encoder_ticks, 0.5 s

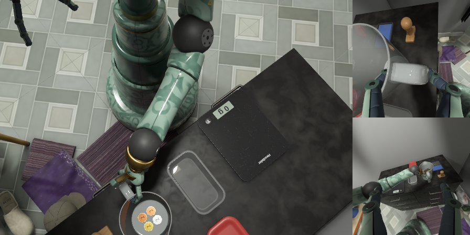R joints 51 48 -26 144 67 -75 133, 333 -59 441, 58 67 -47, 65 -73 -22, 83, tips 0 -50 96, 0 49 97. L joints 51 7 -40 42 -145 47 -117, 578 74 114, 54 -21 -81, -65 -72 -25, 40, tips 0 28 96, 0 -23 96. Torso joints 558. Camera 613 188 978, -26 -2 -97, -13 99 1
2631,2596,1751,3691,2815,1197,3561,83,0,-50,96,0,49,97,2629,2126,1588,2528,396,2588,720,40,0,28,96,0,-23,96,558

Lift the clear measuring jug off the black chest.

2631,2597,1751,3692,2815,1197,3562,83,0,-49,96,0,49,97,2641,2168,1586,2669,385,2707,800,26,0,-15,68,0,23,54,558
